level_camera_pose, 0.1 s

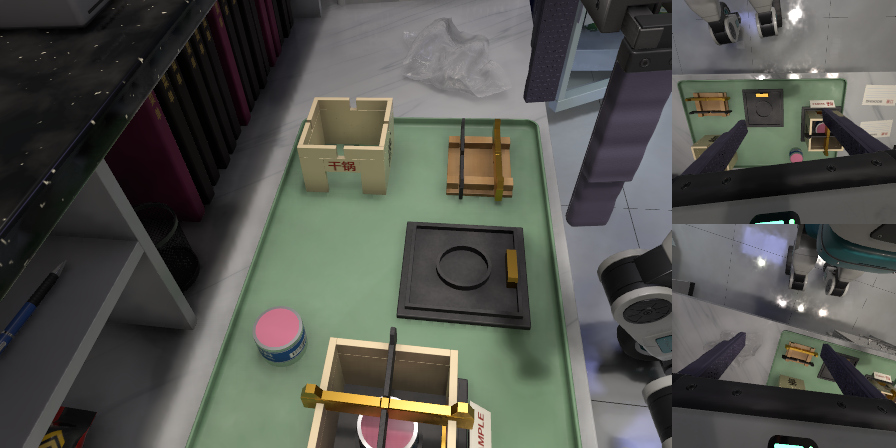R 314 202 660, 0 100 0, -4 0 -100, 128. L 139 253 299, 0 100 0, -4 0 -100, 128. Base. Camera 529, -8 73 67, 99 11 0
R578550415500600500496500400128 L535563325500600500496500400128 B500500500

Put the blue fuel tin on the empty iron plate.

R578551415500600500496500400128 L534564325500600500496500400128 B545498456
